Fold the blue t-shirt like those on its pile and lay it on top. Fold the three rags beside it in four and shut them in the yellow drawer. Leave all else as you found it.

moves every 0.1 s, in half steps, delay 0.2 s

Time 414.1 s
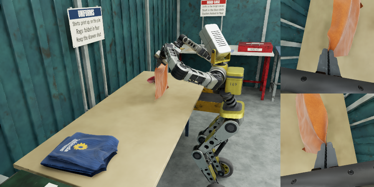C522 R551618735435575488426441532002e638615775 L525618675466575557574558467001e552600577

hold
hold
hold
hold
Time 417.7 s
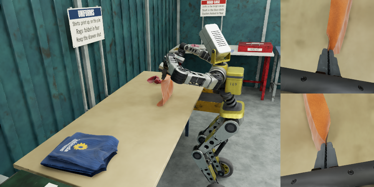C522 R564643729454587483415463538002e644622777 L538643670481587546585538463001e551606573

R533528487495500486500 L533528485493500487500
R531530487495500486500 L533528487495500486500
R531528487495500486500 L533528487495500486500
R535526484495500486500 L533526485495500486500
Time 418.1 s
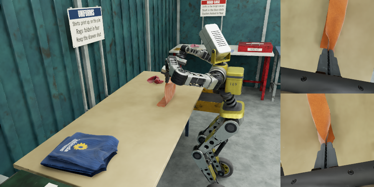C522 R571649726463591479412473539002e646624778 L545649666490590541588528461001e551608572

R539524484492500485500 L537524484492500485500
R539524484492500485500 L539524484492500485500e501502494
R537522484494500484500 L539524484492500485500e502502496
R538522482494500484500 L536522482494500484500e502508496
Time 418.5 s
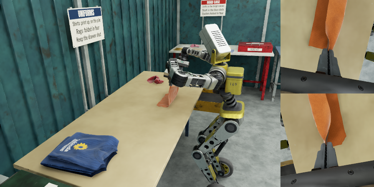C522 R579654723473593474410484540002e648626779 L552655663500593537590516460002e551610571

R538522482492500483500 L538524482494500482500e501508494
R539524484492500485500 L539522484492500485500
R539524484492500485500 L539522484492500485500
R539522484492498485500 L539522484492500485500
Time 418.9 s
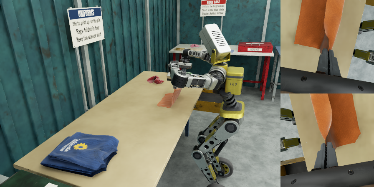C522 R587659719483594470409497541002e651627779 L560659659510594532591504460002e552611570

R535520484494498484500 L535522484494500484500
R523512490497500490500 L521514490
R508504497 L508504495498500496500
hold
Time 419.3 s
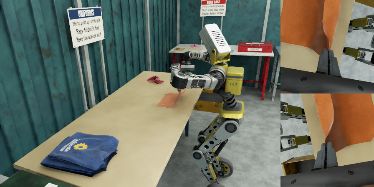C522 R594663716493594466409508540002e652629779 L567664656519594529591493460002e551613569

hold
hold
hold
hold
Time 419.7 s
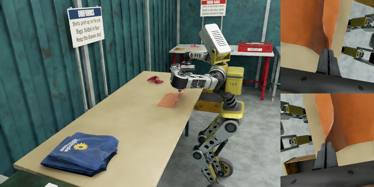C522 R594663716493594466409508540002e653629779 L568664656520594528591493460002e551613569

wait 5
R487506507 L487506507
R473510513500500502500e488500499 L473510513502500502500
R466514517e488500499 L468512517
R468512517 L467512515
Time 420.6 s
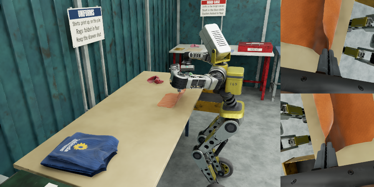C522 R591665718492594466409507540002e651629779 L565665658519594529591494460002e551614570

R468512517500500502500 L467512515500500502500
R467512515502500502500 L467512515
R466516517 L466514517
R464520520502500500500 L462518520498500500500e490498521
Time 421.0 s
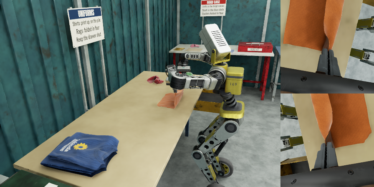C522 R584667721491594466408506540002e648630779 L558667661518594529591495460002e549615573

R462522520502500498500 L460522520
R462520518 L460520520496500500500
R462520518504500498500 L460520518
R462522520504500498500 L462520518496500500500
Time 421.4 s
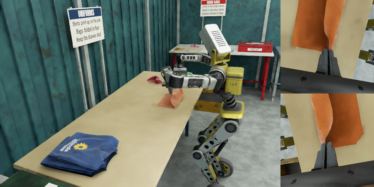C522 R576672725492594467409506540002e643632777 L549672665518594527591494460002e546616579

R466524517504500496500 L465524516496500500500
R471526515 L469526513496500500500
R475526513502500498500 L473528513496500498500
R475526513502500498500e479502492 L473528513496500498500
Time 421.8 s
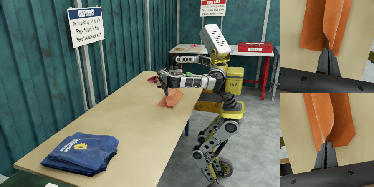C522 R569677729495595470409508540002e637634776 L542677669518595525591493460002e544618585

R473528513502500496500e475498490 L473528513
R473528513504500496500e477502490 L473526513496500500500
R473526513e475508488 L473526513
R475528513502500498500 L473528513496500498500
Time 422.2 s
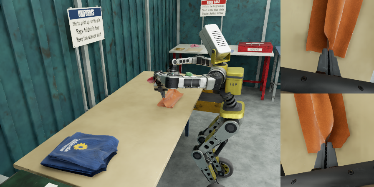C522 R563683732498596471409510540002e632635774 L536683672519596522591491460002e542621590

R477532510504500496500 L477532508496500498500
R481536508504500496500 L481536508494500499500
R484538506504500496500 L483536508494500501500
R485538508504500496500 L485536508494500501500e497512526
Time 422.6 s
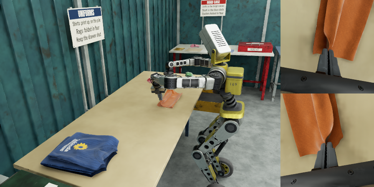C522 R558690734500596473409512540002e627637771 L531689674520596518591489460002e541624596

R483536508504500496500 L482536506494500501500e498510524
R483534508502500496500 L484534506496500498500e498512524
R490522505 L490522505
R498508500 L496506502498500500500
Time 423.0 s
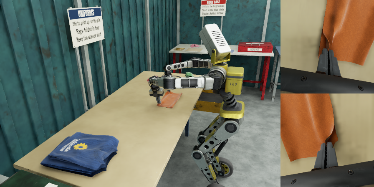C522 R555697736504597475409514540002e622640768 L527697676521597514591487460002e541627602

R500500500502500500500
hold
hold
hold
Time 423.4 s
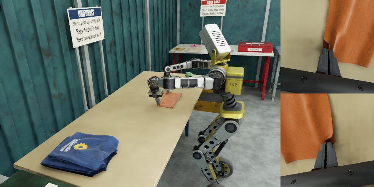C522 R554699736504597476409514540002e622640768 L527698676520597514591486460002e541628603

R496502502508500501512 L496504500495502507512
R490504505516498500518 L492508503491504511518
R490504505512498499500 L490508503493502507500
R491502507 L486504501496500502500
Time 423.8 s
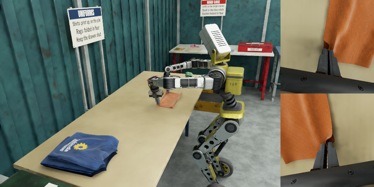C522 R553699736504598481409511540020e620640767 L526699676517598510591489459020e541627605

R483500514 L480502502
R476500518 L472500505
R474500521 L468500505
R476498520500500500506 L468498505500500500506
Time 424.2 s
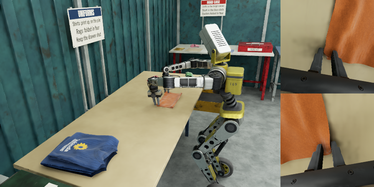C522 R550699739504598483409511540020e617640765 L522699677516598508591489460020e541628608

R483484516 L478484502
R491470509500500502504 L488470501500500502505
R494462505 L492462499
R498462502502502500500 L496464498500502500500
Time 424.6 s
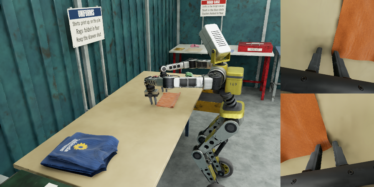C522 R546696743504598483409511540030e615638763 L517696677515598508591489460029e541627610

R508466495502508500500 L503470494500508502500
R519472484502514500503 L513474489503514506504e500476478
R522474482502518502500 L519476486503518506500
R522472480500520502500 L519476486501520506500
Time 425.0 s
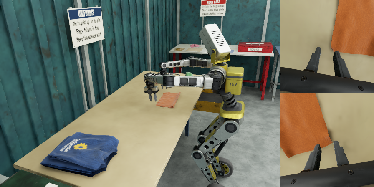C522 R548689741503599484411510545033e617635765 L517689676514599508589492454033e541623607

R522474482500520502500e522486516 L517478486501520506500
R524474480502520500504e521484514 L517478486503520506503
R524474480502518500500e515484511 L517478484503520506500
R522472480500518502500 L519476486501520508500
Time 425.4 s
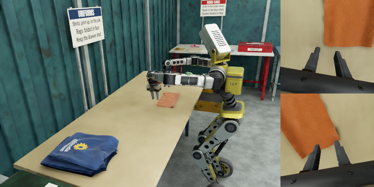C522 R553683737499599485419508558037e621632768 L521684673510599508581496442036e541620602

R522474482500518502500 L519476486501518508500
R522474482502520500503 L519476486501518506503
R522474480502520500500 L517478486501518506500
R522474482502518502500 L515480488503518506500
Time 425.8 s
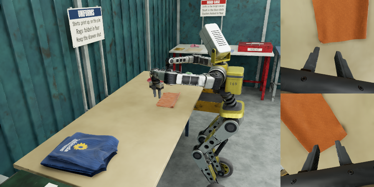C522 R557677733496599487428507569040e625630770 L525679670506600508572501431039e542616597

R515484488 L509486493502512504500
hold
R498500500498500498500 L500500500
hold
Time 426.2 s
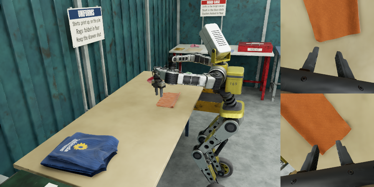C522 R561674730494599488434505575040e626628771 L527676668503600509565504425039e543615594

R500500500500500500500
R502502496500502500500 L500500500500502500500
R504504480500512500500 L496502502500510498500
R508504461502522502500 L494504503498520496500
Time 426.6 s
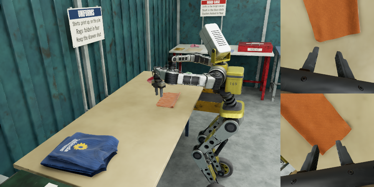C522 R560674730495599487434506575040e626628771 L528676668504600508565504424039e543615594

R509506451502528502500 L492504503498526496500
R509506451500530502500 L492502505500526498500
R511506453500530500500 L492502505500526498500
R511506453500528500500e481492488 L492504503500526498500e501504506
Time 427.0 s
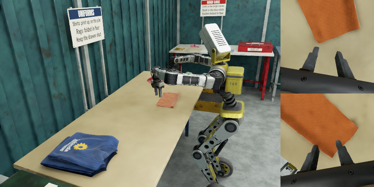C522 R562675721491599490450504586040e624629770 L526677669507600507552502414039e542616596

R511506451502528502500 L492504503500526498500e499502512
R511506451502530502500 L492502505500526498500e499500514
R509506451500530502500 L492502505500526496500
R509506451500528502500 L492504503500526496500
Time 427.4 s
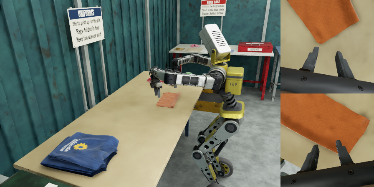C522 R565676710488599494470503595040e619627767 L524677670510599505534501406039e542617599

R511506453500528500500 L492504503500526498500
R511506453500530500500 L492502503500524498500
R511506453500530502500 L492502503500524498500
R511506451502528502500 L492502505500526498500
